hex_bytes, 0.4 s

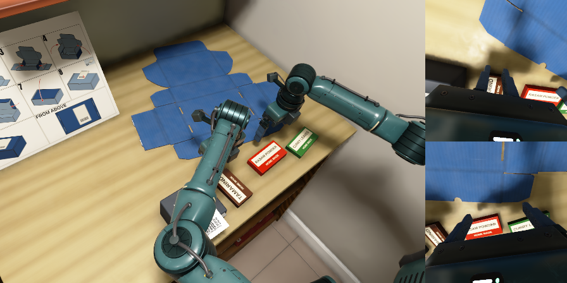R 268 705 579, -5 100 5, 76 1 65, 110. L 97 713 451, -5 100 6, 77 0 64, 26. Base. Camera 758, 10 80 59, 99 -13 0

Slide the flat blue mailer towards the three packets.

7D283B8B58008008000007E5815883800800800C3F800800800
